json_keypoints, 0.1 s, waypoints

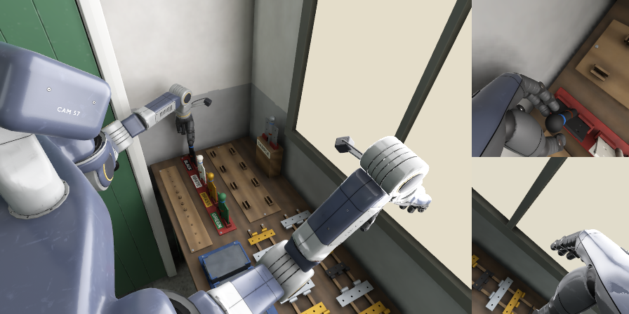R 582 -198 1259, 0 0 -100, 100 0 0, 96, tips 15 -12 123, 21 106 124, 4 106 125, -13 107 122, -28 104 102. L 488 582 988, -17 -37 -91, -38 -83 41, 31, tips 15 -23 125, 24 -69 125, 6 -70 125, -10 -40 66, -22 -40 59. Base. Camera 111 -338 1749, 42 63 -66, 83 -55 0
{"right": {"points": [581.8, -197.8, 1378.8, 523.6, -198.1, 1258.9, 639.6, -198.1, 1258.7], "thumb": [15.0, -12.1, 123.1], "index": [21.1, 105.7, 124.2], "middle": [4.0, 106.3, 125.3], "ring": [-12.5, 106.7, 121.6], "little": [-28.1, 104.4, 102.2]}, "left": {"points": [508.5, 626.1, 1097.8, 478.2, 560.2, 998.8, 497.6, 602.8, 977.8], "thumb": [14.5, -23.3, 124.6], "index": [24.2, -69.3, 125.3], "middle": [6.0, -70.0, 125.4], "ring": [-9.8, -40.2, 65.7], "little": [-21.7, -39.5, 59.4]}, "base": [0.0, 0.0, 0.000]}

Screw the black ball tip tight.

{"right": {"points": [581.7, -198.2, 1378.6, 523.6, -198.4, 1258.6, 639.6, -198.4, 1258.5], "thumb": [14.9, -12.0, 123.1]}, "left": {"points": [466.8, 627.8, 1097.6, 493.7, 565.4, 996.6, 478.8, 599.8, 979.7], "thumb": [14.5, -29.3, 124.6], "index": [24.2, -64.3, 125.3], "middle": [6.0, -65.0, 125.4], "ring": [-9.9, -40.1, 65.8], "little": [-21.2, -39.5, 58.8]}, "base": [0.2, 0.2, 0.000]}
